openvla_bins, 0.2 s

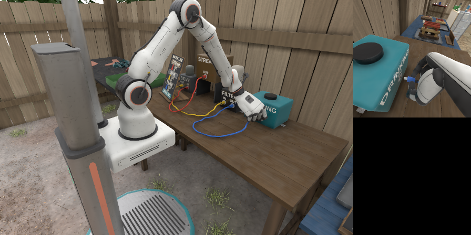R 449 6 1102, 31 64 71, 58 46 -67, 3, tips 23 50 154, 26 83 156, 9 65 88, -15 62 79, -32 60 72. Base. Camera 579, -1 -88 -48

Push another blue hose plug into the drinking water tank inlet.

133 127 132 128 128 128 0 128 128 128 128 128 128 128 128 128 128 128 128 128 128 128 128 128 128
